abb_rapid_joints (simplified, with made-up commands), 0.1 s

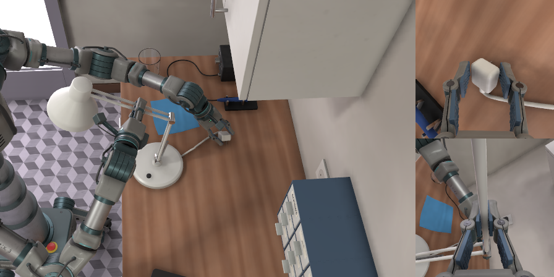R joints 60 28 -45 110 -85 47 -80, 478 68 330, 12 98 -16, 53 7 84, 7. L joints 61 20 -50 61 -138 63 -26, 741 177 35, 58 -13 -81, -69 -60 -39, 41. Torso joints 408. Base. Camera 610 -753 1463, 4 54 -84, 100 3 7
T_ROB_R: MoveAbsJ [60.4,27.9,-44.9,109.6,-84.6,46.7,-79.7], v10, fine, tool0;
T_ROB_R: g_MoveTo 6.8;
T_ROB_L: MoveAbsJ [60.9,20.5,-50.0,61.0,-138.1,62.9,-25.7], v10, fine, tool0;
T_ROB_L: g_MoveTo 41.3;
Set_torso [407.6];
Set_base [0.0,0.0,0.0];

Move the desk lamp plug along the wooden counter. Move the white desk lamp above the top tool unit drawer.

T_ROB_R: MoveAbsJ [61.2,27.9,-44.8,109.6,-84.6,47.1,-78.8], v40, fine, tool0;
T_ROB_R: g_MoveTo 0.7;
T_ROB_L: MoveAbsJ [61.4,20.7,-49.9,61.5,-137.9,63.6,-25.5], v20, fine, tool0;
T_ROB_L: g_MoveTo 33.0;
Set_base [-0.1,0.0,0.0];
